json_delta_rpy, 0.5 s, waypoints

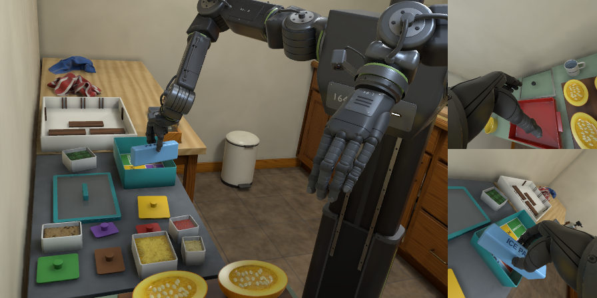R 199 -561 992, 0 0 -100, -29 -96 0, 23, tips 12 20 104, 19 55 105, 5 55 105, -9 36 47, -18 35 43. L 528 99 1276, 0 0 -100, -100 0 0, 81, tips 13 10 103, 18 -89 104, 3 -90 105, -11 -90 102, -24 -88 86. Base. Camera 1021 268 1511, -75 -53 -40, -61 78 12

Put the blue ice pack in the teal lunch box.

{"right": {"position": {"x": -3.7, "y": -27.6, "z": 1.1}, "rotation": {"roll": -0.2, "pitch": 0.0, "yaw": -14.7}, "grip": 0.10, "thumb": {"thumb_x": 1.6, "thumb_y": 20.1, "thumb_z": -6.0}, "index": {"index_x": -0.8, "index_y": -10.1, "index_z": -3.1}, "middle": {"middle_x": 0.2, "middle_y": -10.6, "middle_z": -4.0}, "ring": {"ring_x": -0.2, "ring_y": 0.2, "ring_z": -0.4}, "little": {"little_x": 0.3, "little_y": 0.0, "little_z": 0.1}}, "left": {"position": {"x": -0.2, "y": 0.2, "z": 0.1}}}
